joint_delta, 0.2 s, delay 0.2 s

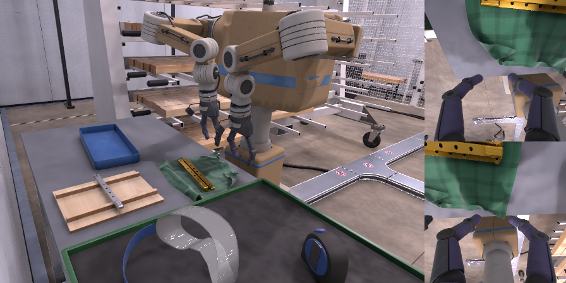R joints 94 -5 -105 110 -70 5 -53, 224 -31 80, -14 3 -99, -23 -97 0, 50, tips 0 -34 146, 0 33 147. L joints 96 12 -110 118 -70 4 -85, 250 133 75, -15 2 -99, -17 -99 1, 46, tips 0 32 146, 0 -31 146. Torso joints 575. Base. Camera 904 653 459, -66 -66 -37, -72 69 5

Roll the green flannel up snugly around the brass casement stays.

R504565506547493468627503t500500500i500501500 L475479494455519475480486t500493500i500508499 T501 B500500500
